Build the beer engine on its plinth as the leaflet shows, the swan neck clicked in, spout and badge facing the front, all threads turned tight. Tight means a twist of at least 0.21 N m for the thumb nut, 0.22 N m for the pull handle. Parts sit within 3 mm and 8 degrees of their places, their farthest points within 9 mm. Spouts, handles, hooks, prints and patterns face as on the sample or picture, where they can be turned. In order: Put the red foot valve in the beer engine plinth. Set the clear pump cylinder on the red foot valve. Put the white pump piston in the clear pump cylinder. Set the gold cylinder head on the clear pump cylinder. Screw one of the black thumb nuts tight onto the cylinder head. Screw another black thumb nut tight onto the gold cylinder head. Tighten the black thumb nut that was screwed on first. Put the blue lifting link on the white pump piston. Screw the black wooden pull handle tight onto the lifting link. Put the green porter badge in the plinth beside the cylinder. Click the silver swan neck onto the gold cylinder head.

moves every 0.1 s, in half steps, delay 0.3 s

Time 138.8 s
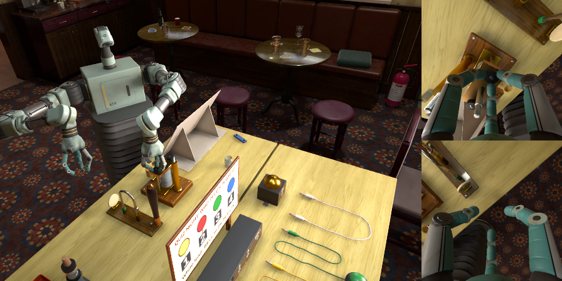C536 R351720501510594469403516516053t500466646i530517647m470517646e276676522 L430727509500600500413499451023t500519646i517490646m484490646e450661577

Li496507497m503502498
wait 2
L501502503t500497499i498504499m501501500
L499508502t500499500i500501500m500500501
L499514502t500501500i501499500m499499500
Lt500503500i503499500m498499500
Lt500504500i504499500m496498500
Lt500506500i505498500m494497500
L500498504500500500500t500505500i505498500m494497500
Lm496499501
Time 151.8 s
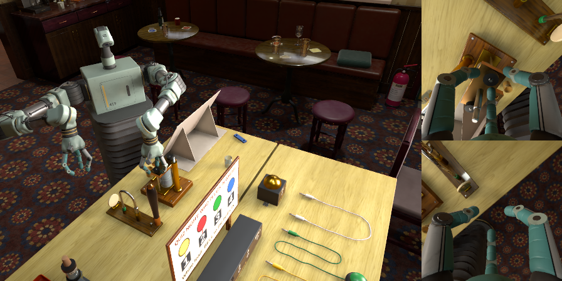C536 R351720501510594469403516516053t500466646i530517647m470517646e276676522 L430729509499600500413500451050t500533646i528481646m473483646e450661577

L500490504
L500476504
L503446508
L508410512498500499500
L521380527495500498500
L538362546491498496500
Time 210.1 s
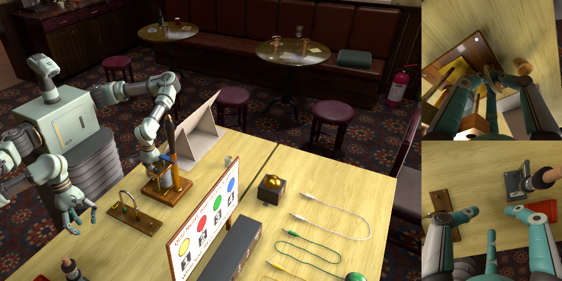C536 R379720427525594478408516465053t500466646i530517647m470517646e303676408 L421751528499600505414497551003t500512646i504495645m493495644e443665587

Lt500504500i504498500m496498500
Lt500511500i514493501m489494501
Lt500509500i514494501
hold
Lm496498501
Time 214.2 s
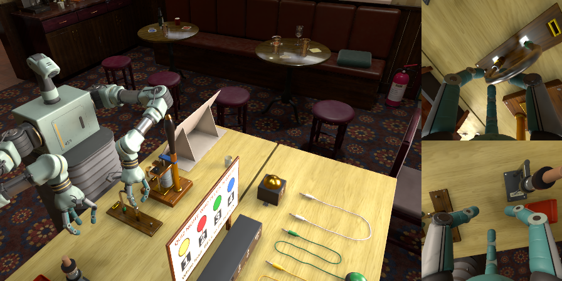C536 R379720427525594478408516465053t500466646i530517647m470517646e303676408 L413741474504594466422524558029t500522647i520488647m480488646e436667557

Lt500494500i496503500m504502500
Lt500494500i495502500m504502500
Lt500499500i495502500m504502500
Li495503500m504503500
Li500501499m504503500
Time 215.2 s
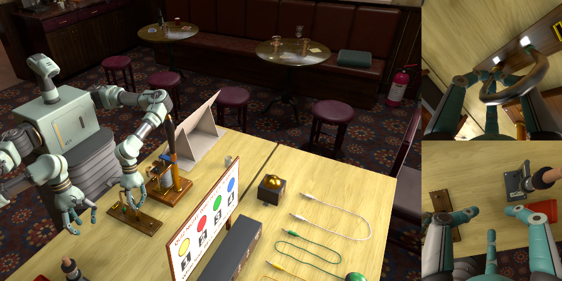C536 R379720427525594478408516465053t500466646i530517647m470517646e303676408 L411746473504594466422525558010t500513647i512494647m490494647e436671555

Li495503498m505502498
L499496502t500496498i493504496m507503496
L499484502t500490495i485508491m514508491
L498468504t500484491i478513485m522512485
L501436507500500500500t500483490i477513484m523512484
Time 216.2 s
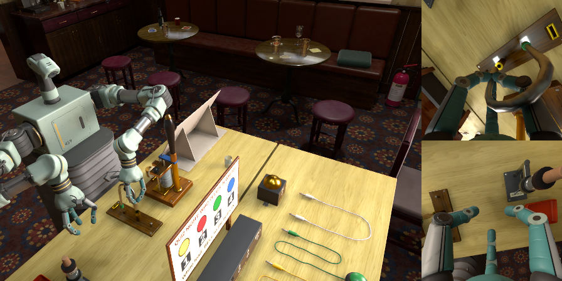C536 R379720427525594478408516465053t500466646i530517647m470517646e303676408 L412737474504594466422525558004t500510645i508495645m490495646e435666556

L539414632514500502500t500477485i472516476m532517473
L541434642514500502500
L543458647516500503500t500478486i472517477
L542482649516500503500i473517477
L539504641516500503500
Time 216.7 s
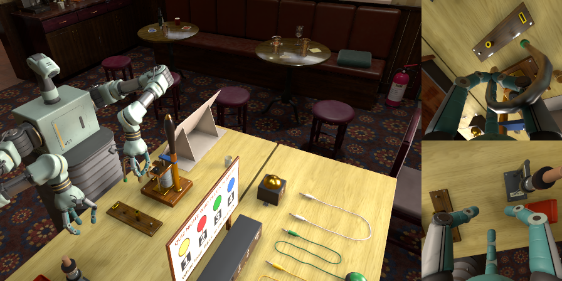C536 R379720427525594478408516465053t500466646i530517647m470517646e303676408 L417717490504596472422521559004t500509645i507495645m490495646e437650573

L535522626514500502500
L526530593
L517530560506500501500t500480488i475515481m530515476
L507522532t500485492i481512487m525512482
hold
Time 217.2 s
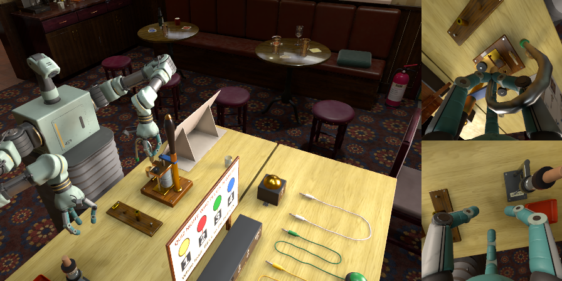C536 R379719427525594478408516465053t500466646i530517647m470517646e303676408 L426715520502598482422513561004t500509645i507495645m490495646e438647598

hold
hold
hold
L497498501502504496500
L496500500502510490500
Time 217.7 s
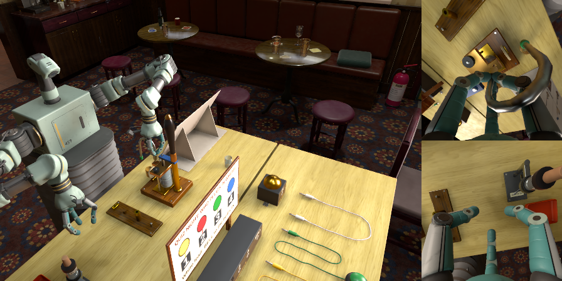C536 R379720427525594478408516466053t500466646i530517647m470517646e303676408 L428718526502599484422512561004t500510646i508495646m490495646e438650604

L495504498501514487500
L495508498502516486500
L494512499
L497518501
L497520503
L499520502t499485491
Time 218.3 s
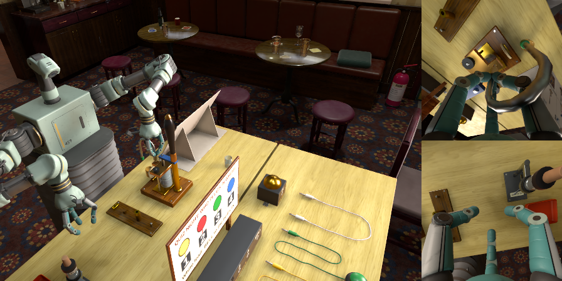C536 R379720427525594478408516465053t500466646i530517647m470517646e303676408 L427719525506599485427515566004t500510646i508495646m490495646e438649602

Lt499485491m526511482
L499506502
hold
hold
L498508504t499482489i477513484m528513478
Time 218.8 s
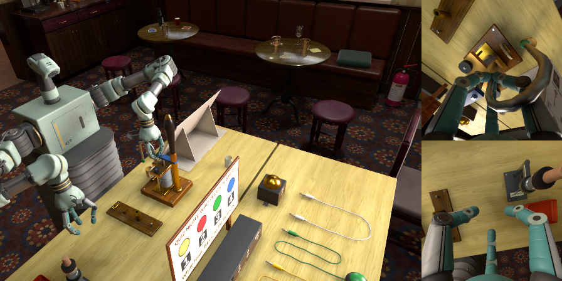C536 R379720427525594478408516465053t500466646i530517647m470517646e303676408 L427723525508599485429516568004t500510646i508495646m490495646e438650601

L499514502t499480487i475515480m530514474
L498520504t499478485i472516477m533516471
L497526503t499478485m532516472
L497526501t499479486
L499526502t500478485i471518474m529517475
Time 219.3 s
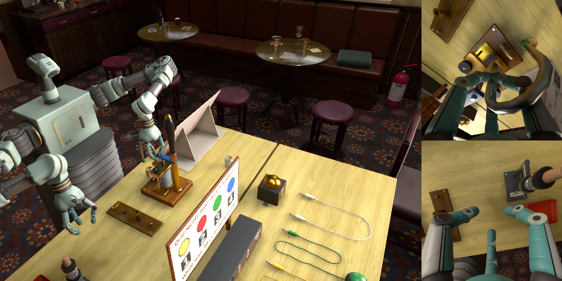C536 R379719427525594478408516465053t500466646i530517647m470517646e303676408 L427723525509598485429517568004t500509645i508495646m490494646e438651601

L499524502
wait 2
L499514502
L499506502
L499498502
L499492502
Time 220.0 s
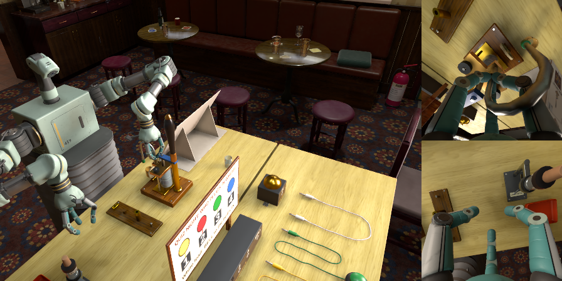C536 R378719427525594478408516465053t500466646i530517647m470517646e304676408 L427724525510598484429518568004t500509645i508495645m490494645e439651601

L498490504
hold
hold
hold
L498498504
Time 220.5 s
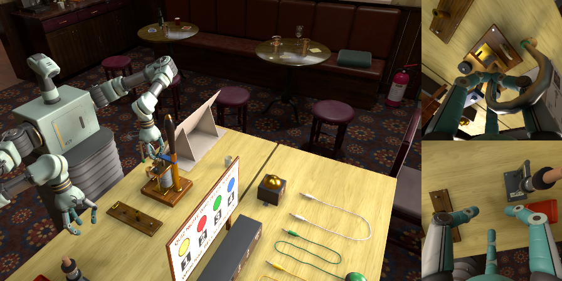C536 R379720427525594478408516465053t500466646i530517647m470517646e303676408 L427724525508599485429516568003t500509645i508495645m490495645e438651601

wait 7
Lt500484491i478513484m522512485
L498494504t500495497i493504496m507504496
L498492504t500501500i501500500m499500500
Lt500502500i502499500m498499500
Lt500503500i502499500m498498500
Lt500504500i504498500m497498500
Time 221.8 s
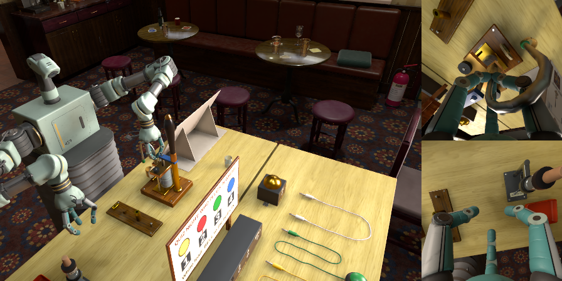C536 R379720427525594478408516466053t500466646i530517647m470517646e303676408 L427723525508599485429517568004t500509645i508494646m490494646e439651601

L499496502t500511501i511494500m491495501
Lt500511501
hold
L499498502i503499500m497498500
Lt500502500
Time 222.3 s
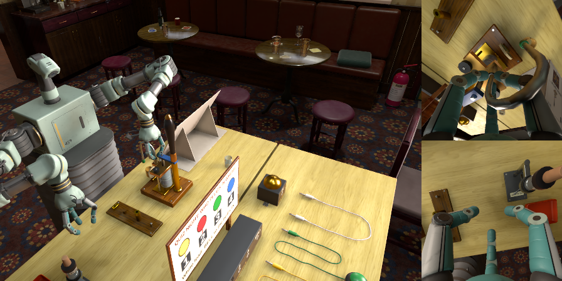C536 R379719427525594478408516465053t500466646i530517647m470517646e303676408 L427723525508599485429516568017t500516646i514491646m485492646e438650601

hold
L499496502
L501486503
L504472506
L510454511
L512440517
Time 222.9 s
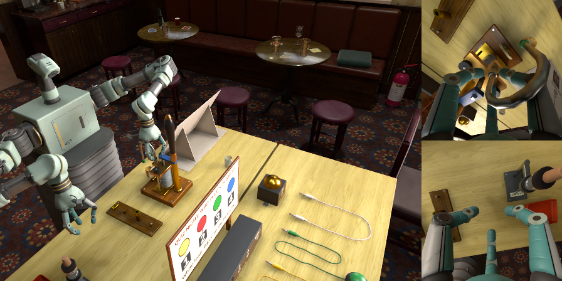C536 R379720427525594478408516465053t500466646i530517647m470517646e303676408 L427723525508599485429516568033t500525646i521488646m478488646e438650601

L506430520499500497500
L490420522498500495500
L462408531497500488500
L438400540495500482500
L424400547493500481500
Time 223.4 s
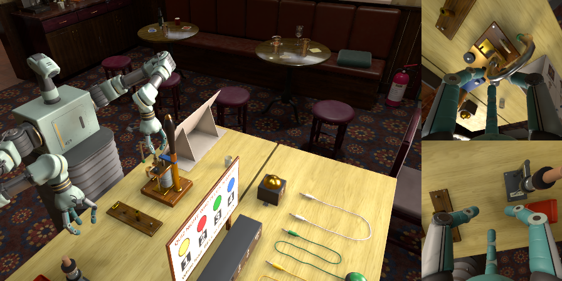C536 R379720427525594478408516465053t500466646i530517647m470517646e303676408 L429713527509598485429517568033t500525646i521488646m478488646e436646605

L427410546493498481500
L441430537495498487500
L460452526496500489500
L477472516498500495500
hold
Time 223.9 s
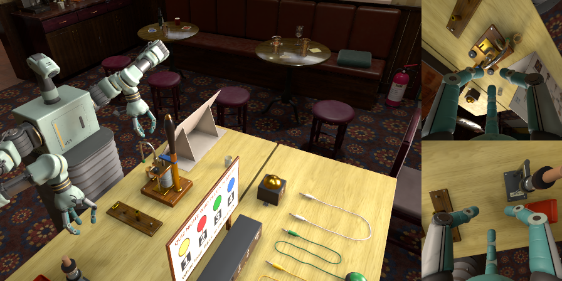C536 R379719427525594478408516466053t500466646i530517647m470517646e303676408 L418695534520596481431528567033t500525646i521488646m478488646e429635612

hold
hold
hold
hold
hold
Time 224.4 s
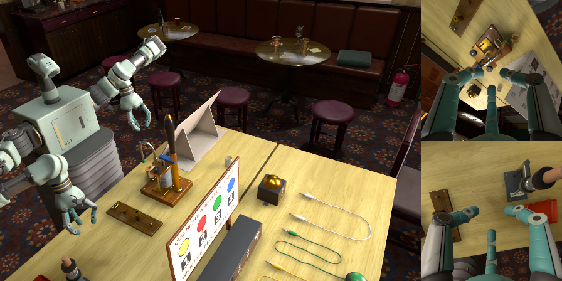C536 R379720427525594478408516465053t500466646i530517647m470517646e303676408 L414690537523595480432531566033t500525646i521488646m478488646e426631614

hold
hold
hold
hold
hold
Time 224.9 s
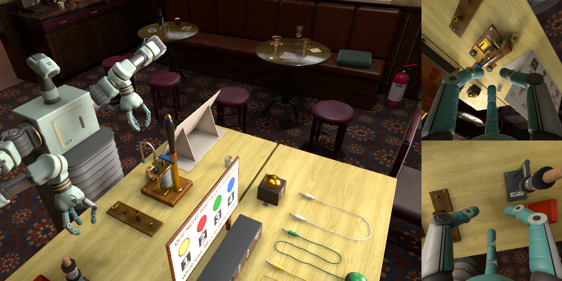C536 R379720427525594478408516465053t500466646i530517647m470517646e303676408 L414690537523595480432531566033t500525646i521488646m478488646e426631614

hold
hold
hold
hold
hold
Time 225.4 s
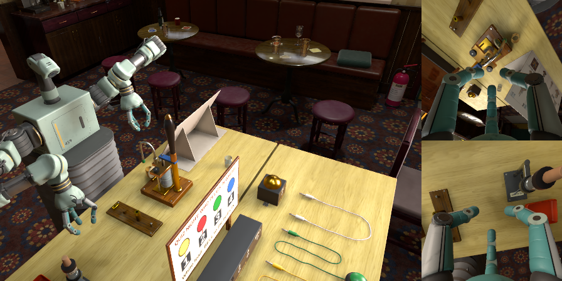C536 R379720427525594478408516465053t500466646i530517647m470517646e303676408 L414690537523595480432531566033t500525646i521488646m478488646e426631614

done
